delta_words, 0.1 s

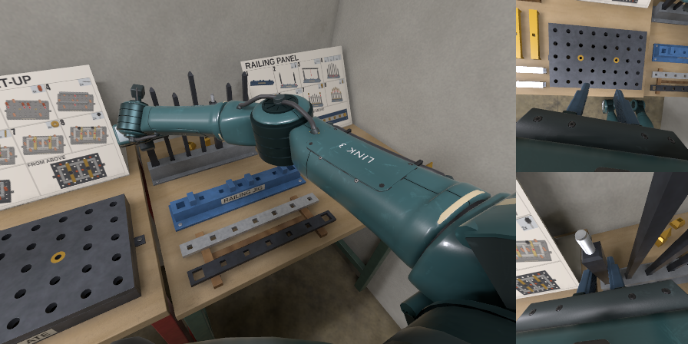R -309 365 561, -35 64 69, 89 0 45, 20. L -404 193 114, -10 94 32, 96 0 29, 45. Base. Head -27 41. Camera 505, 0 66 75, 100 0 0

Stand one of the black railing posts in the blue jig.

R up 12 tipaway 0 close 19 B500500500
